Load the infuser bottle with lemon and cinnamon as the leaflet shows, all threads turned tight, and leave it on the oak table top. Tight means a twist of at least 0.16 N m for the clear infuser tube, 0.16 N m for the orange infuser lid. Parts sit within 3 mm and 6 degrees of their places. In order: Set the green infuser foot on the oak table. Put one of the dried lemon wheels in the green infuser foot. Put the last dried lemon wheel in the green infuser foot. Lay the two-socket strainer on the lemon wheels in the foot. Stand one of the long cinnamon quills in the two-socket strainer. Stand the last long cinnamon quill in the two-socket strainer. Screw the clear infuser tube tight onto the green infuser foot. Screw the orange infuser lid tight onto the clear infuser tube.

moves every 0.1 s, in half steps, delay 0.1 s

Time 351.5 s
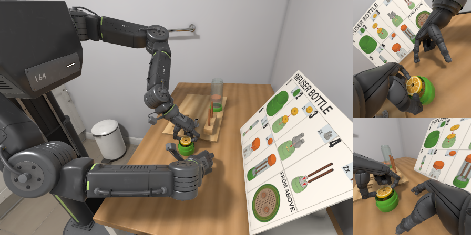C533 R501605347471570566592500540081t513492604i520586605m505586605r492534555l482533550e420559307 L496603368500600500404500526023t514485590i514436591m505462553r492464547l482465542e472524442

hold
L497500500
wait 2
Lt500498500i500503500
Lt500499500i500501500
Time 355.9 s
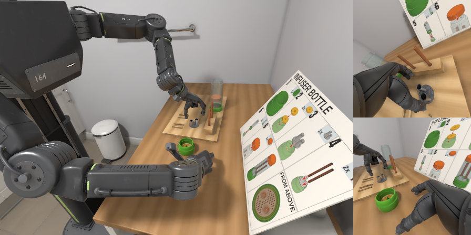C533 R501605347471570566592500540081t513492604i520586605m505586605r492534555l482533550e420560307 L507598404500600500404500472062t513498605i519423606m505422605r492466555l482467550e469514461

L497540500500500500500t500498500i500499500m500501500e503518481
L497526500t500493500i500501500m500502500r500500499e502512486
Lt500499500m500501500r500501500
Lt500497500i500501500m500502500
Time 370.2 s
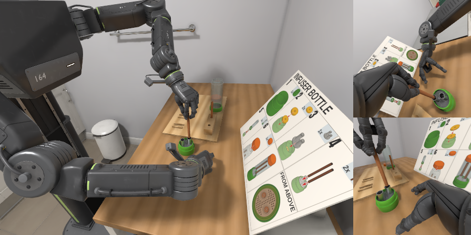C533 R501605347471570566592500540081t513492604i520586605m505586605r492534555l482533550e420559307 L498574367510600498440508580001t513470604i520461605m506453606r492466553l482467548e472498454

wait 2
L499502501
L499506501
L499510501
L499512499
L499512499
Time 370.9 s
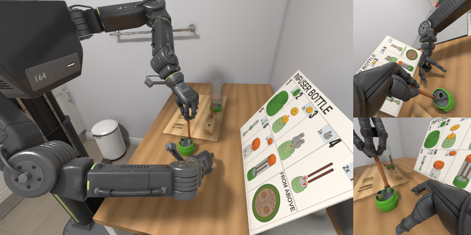C533 R501605347471570566592500540081t513492604i520586605m505586605r492534555l482533550e420559307 L498575367510600498440508580001t513470604i520461605m506453606r492466553l482467548e472498454

L499514499
L497514500
L497514500
L497514500
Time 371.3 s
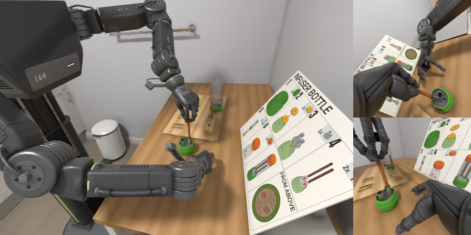C533 R501605347471570566592500540081t513492604i520586605m505586605r492534555l482533550e420559307 L498578367510600498440508580001t513470604i520461605m506453606r492466553l482467548e472500453

L499514501
L499514501
L497514500
L497510500
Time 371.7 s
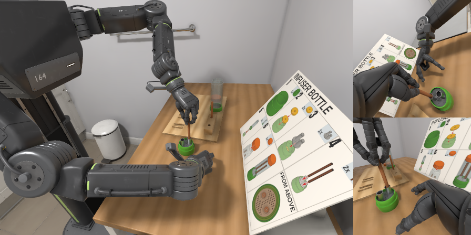C533 R501605347471570566592500540081t513492604i520586605m505586605r492534555l482533550e420559307 L498580367510600498440508580001t513470604i520461605m506453606r492466553l482467548e472502453

L497506500
hold
hold
hold
Lt499498500i500499500
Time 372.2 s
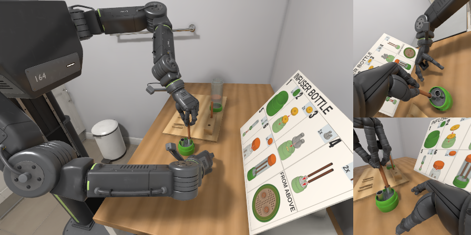C533 R501605347471570566592500540081t513492604i520586605m505586605r492534555l482533550e420559307 L498581367510600498440508580001t513470604i520461605m506453606r492466553l482467548e473504453

Lt500499500m500501500
Lt500501500m500499500
L497494500i501497501m500498500
L497476500t500502499i501496501
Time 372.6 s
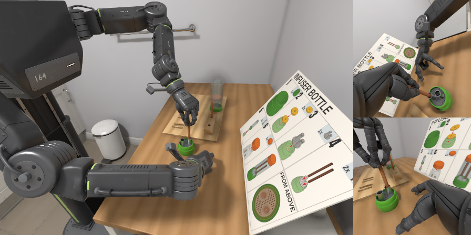C533 R501605347471570566592500540081t513492604i520586605m505586605r492534555l482533550e420559307 L498581367510600498440508580001t513471605i519462604m506453606r492466553l482467548e473504453

L500452503t500502500i501493502m500497500e497460506
L514428520t500506500i501490501m500495500e491434519
L529416542499500501500t500510500i502481501m500490500r500500502l500500501
L551432572499500504500t500507500i501484500e476442554
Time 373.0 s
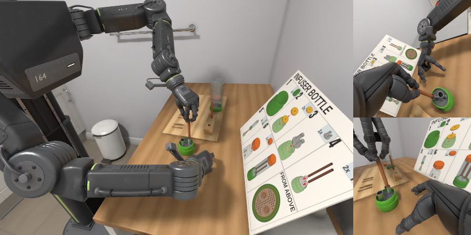C533 R501605347471570566592500540081t513492604i520586605m505586605r492534555l482533550e420560307 L499576368510599498440508580008t513474604i519458606m506449606r492466553l482467548e472499454

L569456597t500503500i500489500l501500501e471472568
L583478612499500507500r500500501l501500501e470498572
L589492620499500507500r500500501l501500501e470516570
L589500620497500506500l500500501
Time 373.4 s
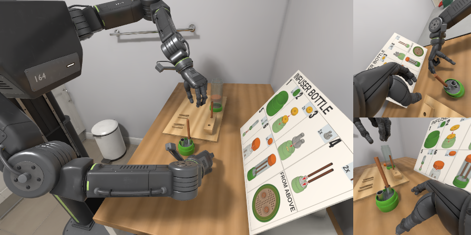C533 R501605347471570566592500540081t513492604i520586605m505586605r492534555l482533550e420560307 L508567380507600497440507580026t513481604i520442606m506441606r492466555l482467549e468492464

L586508617499500504500
L574524601499500504500
L558540582
L537552552
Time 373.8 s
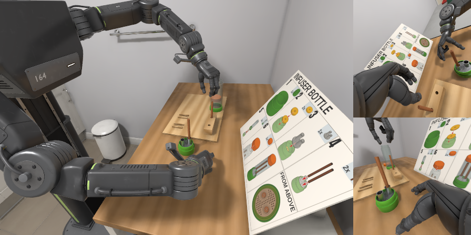C533 R501605347471570566592500540081t513492604i520586605m505586605r492534555l482533550e420559307 L522568399504600496440505580026t513480604i520442606m506441606r492466555l482467550e464496473

L518552527
L505536510
hold
hold
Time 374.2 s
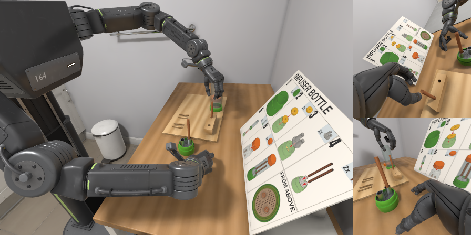C533 R501605347471570566592500540081t513492604i520586605m505586605r492534555l482533550e420559307 L527576406503600496440505580026t513480604i520442606m506441606r492466555l482467550e464502473

hold
hold
L497512500
L497526500
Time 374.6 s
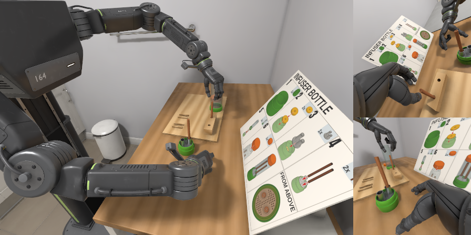C533 R501605347471570566592500540081t513492604i520586605m505586605r492534555l482533550e420559307 L527577406503600496440505580026t513480604i520442606m506441606r492466555l482467550e464503473

L497540500
L497546497
L499544499
L496536499e508518485
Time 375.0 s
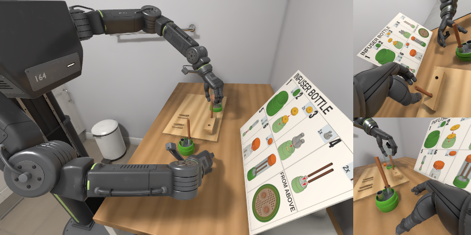C533 R501605347471570566592500540081t513492604i520586605m505586605r492534555l482533550e420559307 L527583406503600496440505580026t513480604i520442606m506441606r492466555l482467550e464506472

hold
L496510499
hold
hold
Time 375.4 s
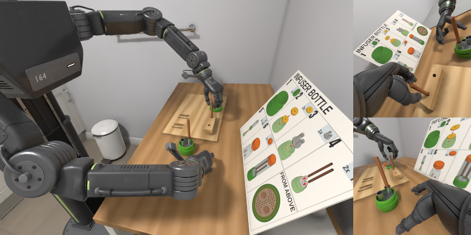C533 R501605347471570566592500540081t513492604i520586605m505586605r492534555l482533550e420560307 L527587406503600496440505580026t513480604i520442606m506441606r492466555l482467550e465508471

hold
Lt500497500i500504500m500504500
Lt500495500i500506500m500506500
Li500506500m500506500
Lt500496500i500506499m500506499
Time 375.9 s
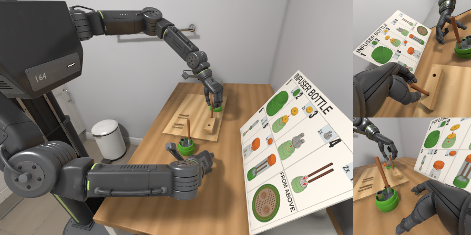C533 R501605347471570566592500540081t513492604i520586605m505586605r492534555l482533550e420560307 L527587406503600496440505580019t513477604i520446606m506445606r492466555l482467550e465508471

Lt500496500i500506499m500506499
Lt500496500i500506500m500506500
Lt499496500m500505500
Lt499496500i500505500m500505500
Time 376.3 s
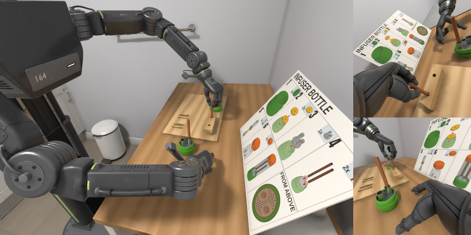C533 R501605347471570566592500540081t513492604i520586605m505586605r492534555l482533550e420560307 L527587406503600496440505580007t513473604i520453605m506452605r492466555l482467550e465508471

Lt500495500i500505500m500505500
Lt500498499i499502499m499501499
Lt501497499i499501499r500500499l500500499
L497492500i499501499r500500498
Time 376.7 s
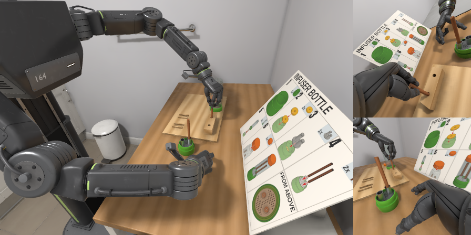C533 R501605347471570566592500540081t513492604i520586605m505586605r492534555l482533550e420560307 L527587406503600496440505580003t512471605i520456606m505455605r492466555l482467550e465508471

L499482499t501497499i500499499
L499468499i501497500m500501500l501500499
L497454497
L496442499
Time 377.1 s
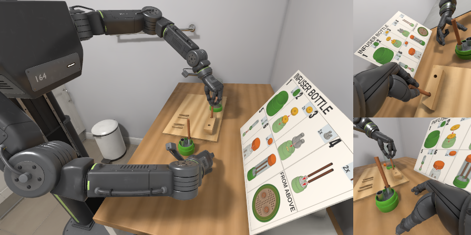C533 R501605347471570566592500540081t513492604i520586605m505586605r492534555l482533550e420560307 L527584406503600496440505580003t513472605i520457606m505454605r492466554l482467548e465507471

L491434498
L470424492500504500500e486460522
L441422485500510500500e480452528
L408436474500516500500e475456534
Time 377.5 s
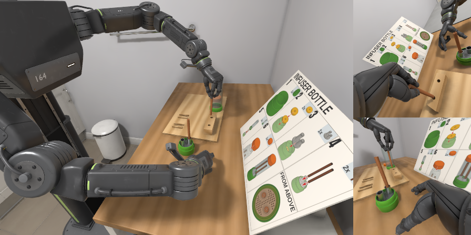C533 R501605347471570566592500540081t513492604i520586605m505586605r492534555l482533550e420560307 L525574405503600496440505580003t513472604i520457606m505454605r492466554l483467548e463502474

L383454465500520500500e475464531
L373474450499526501500e484476518
L373484432500530503500
L392488408500534503500
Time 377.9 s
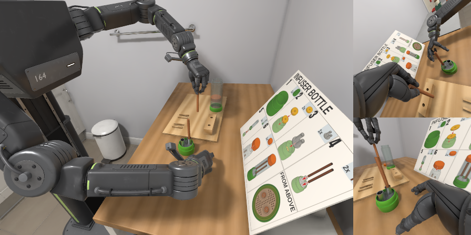C533 R501605347471570566592500540081t513492604i520586605m505586605r492534555l482533550e420559307 L508567399503600495450506586003t513471604i520457606m505454605r492466554l483467548e459495479

L412490389501534501500t499497499i500498499r500499499
L438492372501532501500
L456496366499528501500e557496395
L472512378499522501500e551504395
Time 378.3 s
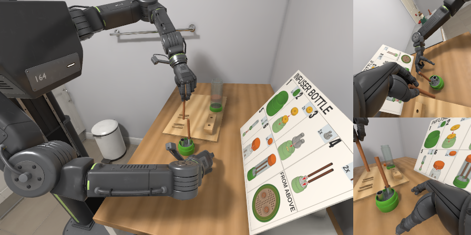C533 R501605347471570566592500540081t513492604i520586605m505586605r492534555l482533550e420560307 L496566383502600496465504594003t512471604i520456605m505454605r492466553l483467548e463494473

L480528399497516500500e542514406
L486542434499510499500
L492544464499506499500
L495534485
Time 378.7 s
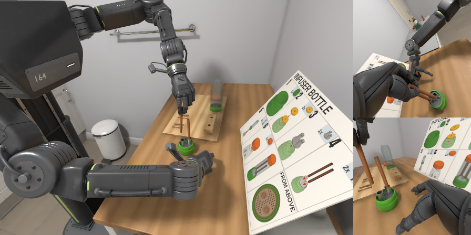C533 R501605347471570566592500540081t513492604i520586605m505586605r492534555l482533550e420560307 L493570367501600496474505596004t512471604i520455605m505454605r492465553l483467548e470494458

hold
hold
hold
hold
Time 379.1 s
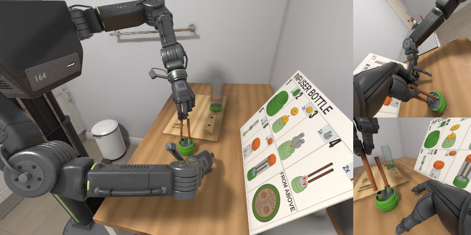C533 R501605347471570566592500540081t513492604i520586605m505586605r492534555l482533550e420559307 L493573366501600495475505597004t512471604i520455605m505454605r492465553l483467548e471497456

L492504500495500490500
L489506501492500482500
L487506499492500482500
L490504499495500488500
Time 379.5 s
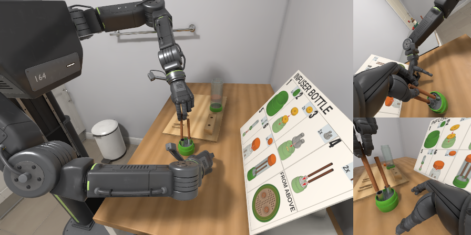C533 R501605347471570566592500540081t513492604i520586605m505586605r492534555l482533550e420559307 L492574366506600493475508597004t512471604i520455605m505454605r492465553l483467548e471498457

hold
hold
hold
hold
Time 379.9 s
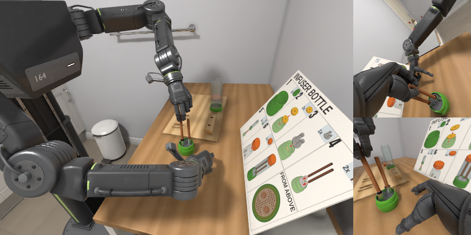C533 R501605347471570566592500540081t513492604i520586605m505586605r492534555l482533550e420559307 L492574366510599492475511596004t512471604i520455605m505454605r492465553l483467548e471501459

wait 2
L500498497
L500502494
L498506496
L497510497
L497510500
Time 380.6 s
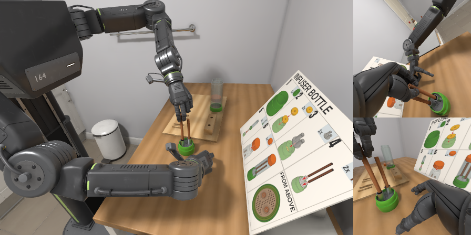C533 R501605347471570566592500540081t513492604i520586605m505586605r492534555l482533550e420559307 L492575365510599492475511596004t512471604i520455605m505454605r492465553l483467548e471502458

L497512500
L497512500
L497512500
L497512500
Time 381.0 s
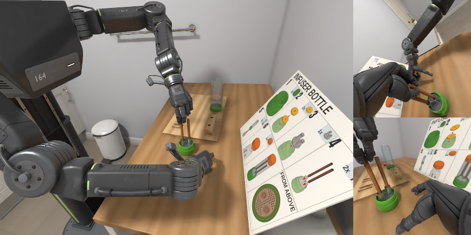C533 R501605347471570566592500540081t513492604i520586605m505586605r492534555l482533550e420559307 L492577365510599492475511596004t512471604i520455605m505454605r492465553l483467548e471503458

L497514500
L497514500
L497514500
L497512500
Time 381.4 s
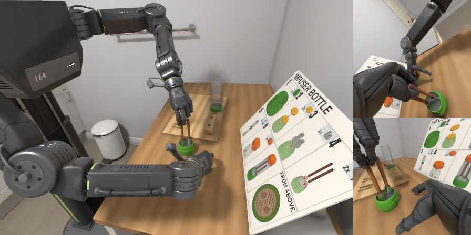C533 R501605347471570566592500540081t513492604i520586605m505586605r492534555l482533550e420559307 L492579365510599492476511596004t512471604i520455605m505454606r492465553l483467548e471505458

L497510500
hold
L497504500
hold
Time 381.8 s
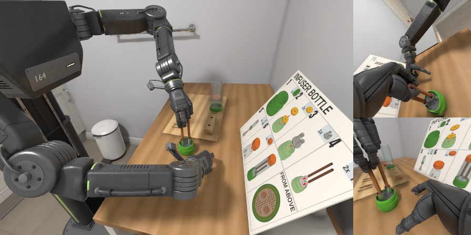C533 R501605347471570566592500540081t513492604i520586605m505586605r492534555l482533550e420559307 L492581365510599492475511596004t512471604i520455605m505454606r492465553l483467548e471506457

hold
hold
R497502516501500501500 Lt500499500i500501500
R493506534504500501500 Lm500501500
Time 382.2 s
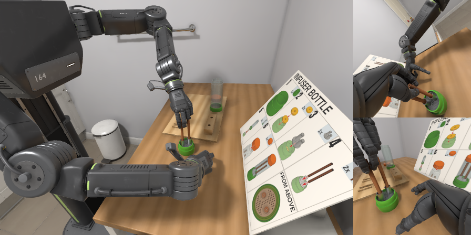C533 R501605347471570566592500540081t513492604i520586605m505586605r492534555l482533550e420559307 L492581365510599492475511596004t512471604i520455605m505454606r492465553l483467548e471507457

R490512553507500504500 Lt500501500i500499500m500499500
R488516564510500504500 L497494500t500501500i500498500m500498500
R484516569510500504500 L497474500t500502500i500497500m500498500e503476497
R482516568 L500450503t500503500i500497500m500497500e499454504
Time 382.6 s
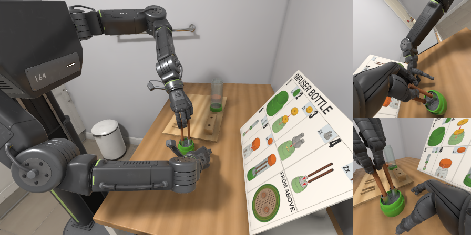C533 R500607355470566568592500540081t513492604i520586605m505586605r492534555l482533550e420561310 L492581365510599492475511596006t512472604i520454605m505453606r492465553l483467548e471507457

R481512558 L510424519500494500500t500506500i500492500m500492500r500500501l500500501e492436517
R483510546 L525408541501486501500t500511500i500487501m500487500
R486506531 L545416570503476503500t500515500i500483501m500484500r500500502
L560434594502468504500t500518500i500481500m500482500l500500501
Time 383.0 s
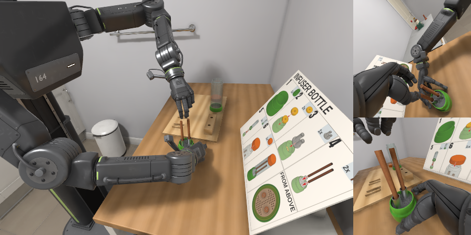C533 R497609364470565570592500540081t513492604i520586605m505586605r492534555l482533550e418564314 L495570369511599492472511595025t512480604i520443605m505442606r492466554l482467549e470499460

L570454608503460505500t500519500i500481500m500482500l500500501
L574466612503454505500t500512500r500501501
L571472607503450505500e468488554
L566474600503448505500e471490544
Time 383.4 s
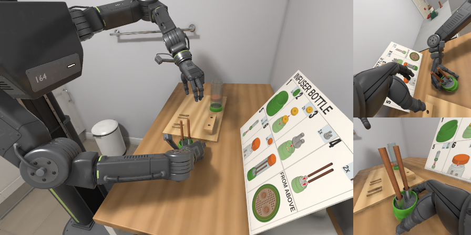C533 R497609365470565570592500540081t513492604i520586605m505586605r492534555l482533550e417565315 L506562386509599495452509587064t512500605i520422606m505423606r492466555l482467550e464493471

L562476593503448505500e475492537
L559478590503448505500e478494531
L559478587502448507500
L560478592502448507500
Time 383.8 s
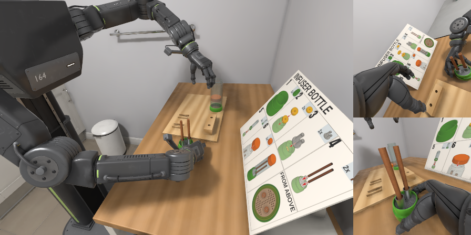C533 R497609365470565570592500540081t513492604i520586605m505586605r492534555l482533550e417564315 L516559401506600498429506570066t512500605i520422606m505422606r492467555l482467550e460492478

L563476597502448507500
L568474604502448507500
L574474612500452506500e489496512
L577476615500456503500e493496507
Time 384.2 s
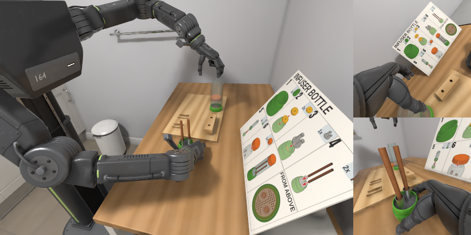C533 R497609365470565570592500540081t513492604i520586605m505586605r492534555l482533550e418564315 L526555416502600500412502548066t512500605i520422606m505422606r492467555l482467550e456491482

L570496605500464503500
L557520589500472503500
L536540559501482501500
L520544531
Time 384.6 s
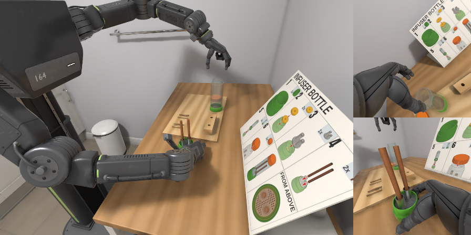C533 R497609365470565570592500540081t513492604i520586605m505586605r492534555l482533550e417564315 L537555433500600499405500530066t512500605i520422606m505422606r492467555l482467550e455492483

L506534511
L500518503501498499500
hold
hold
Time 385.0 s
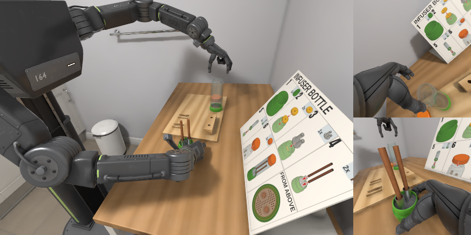C533 R497609365470565570592500540081t513492604i520586605m505586605r492534555l482533550e417564315 L539561435500600500404500527066t512500605i520422606m505422606r492467555l482467550e456494482

hold
L497512497
L497528497
L497544497
L496552499
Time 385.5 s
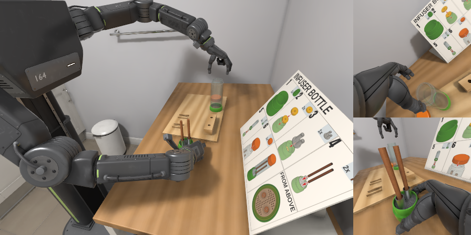C533 R497609365470565570592500540081t513492604i520586605m505586605r492534555l482533550e417564315 L539562435500600500404500527066t512500605i520422606m505422606r492467555l482467550e457495482

L497548500e509532492
L497540500e505524494
L496524499
L497512497
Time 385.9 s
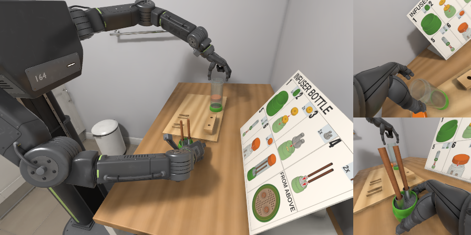C533 R497609365470565570592500540081t513492604i520586605m505586605r492534555l482533550e417564315 L539570436500600500404500527066t512500605i520422606m505422606r492467555l482467550e458499481

hold
hold
hold
hold
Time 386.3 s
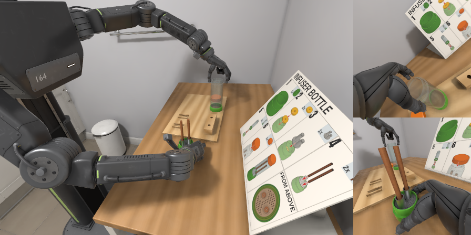C533 R497609365470565570592500540081t513492604i520586605m505586605r492534555l482533550e417565315 L539572436500600500404500527066t512500605i520422606m505422606r492467555l482467550e458500481

Rt500506500i500497500m500495500 Lt501496500i500503500m500504500
hold
Rt500505500i500497500m500495500 Lt500496500i500503500m500504500
Rt500504500i500496500m500495500 Lt500495500i500503500m500505500
Rt500505500i500496500m500495500 Li500503500m500505500
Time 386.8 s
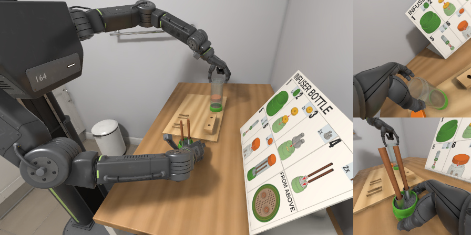C533 R497609365470565570592500540070t513499604i520582606m505581605r492534555l482533550e417565315 L539572436500600500404500527058t513496605i520425606m505426606r492467555l482467550e458500481

Rt500505500i500496500m500495500 Lt500496500i500503500m500505500
Rt499500500i500497500m500495500 Lt500496500i500503500m500505500
Rt500499500i500496500m500495500 Lt500496500i500503500m500506500
Rm500495500 Lt500496500i500504500m500506500
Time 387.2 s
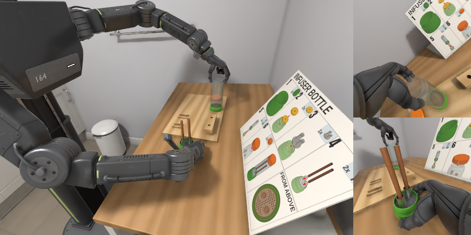C533 R497609365470565570592500540062t512501604i519576606m505574605r492534555l482533550e417565315 L539572436500600500404500527050t513493605i520429606m505432606r492467555l482467550e458500481

Ri500497500m500501500 Lt500501500i500504500m500506500
Ri500496500m500501500 Li500504500m500501499
Li500505500
Rt500507501i500499500m500497500 L496498499i500505500
Rt501520500i500493500m500491499r500500498l500500498 Li500505500
Rt502532496i499486499m500485497 Lt500498500i500501499
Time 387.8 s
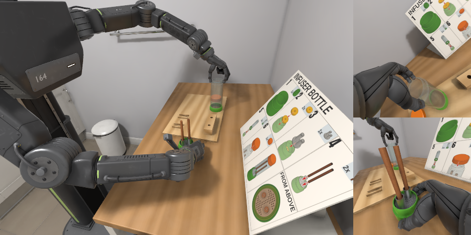C533 R497609365470565570592500540060t513501604i520574606m505574605r492534555l482533550e417565315 L539572436500600500404500527048t513495604i520434606m505434605r492467555l482467550e458500481

Rt502535495i499483499m500484497r500500498l501500498 Lt501485500i499507499m500506499r500500499l500500499
Rt502534494i499482498m500483496r500500498l501501498 Lt502473496i499513497m500512497r500500497l500500498
Ri499481498r500500498 Lt503465492i498518496m500517495l501500498
Rr500500498l500500498 L497486497500498500500l501500498
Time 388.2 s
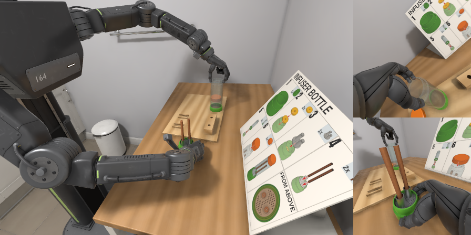C533 R497609365470565570592500540056t513504605i520573606m505572605r492534553l482533548e417565315 L538572436500600500404500527046t513493605i520435605m505434605r492467554l482467549e458500481

Rr500500498l500500498 L494466495500496500500i498518496m500519494r500500498l501499498
L486440480500490500500r500500498l500500498
Ri498482498r500500498l500500498 L471422458500482500500r500500498l500500498
L454414432500472500500
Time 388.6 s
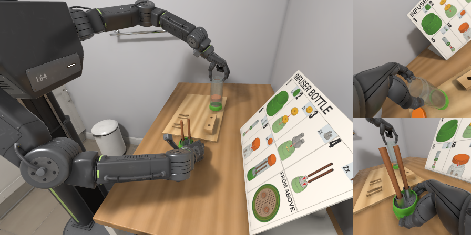C533 R497609365469565570592500540056t513504605i520573605m506572605r492534550l482534545e417565315 L538568435500600500403500525045t513492605i520436605m505433606r492467552l483467546e457498482

R496500499 L440420411500462500500r500500498l500500498
Rr500501498l500501499 L437430403500456500500e523460462
L437442403500452500500
L441448410500450500500r500499499l500499499
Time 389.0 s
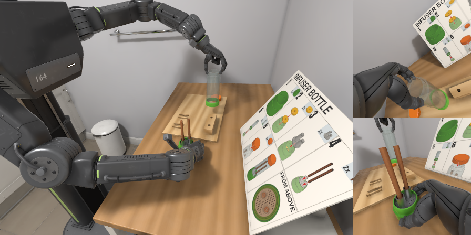C533 R497609365470565570592500540056t513504605i520573605m506572605r492534549l482534544e417564315 L531556423500600500400500507045t512492605i520436605m505434606r492467549l482467544e458493480

L446454417500450500500e537462429
L449458422501450501500e535450419
Rr499501499l500501499 L449462425501450501500r499499499l500499499e530434409
L452462428501450501500e525424397
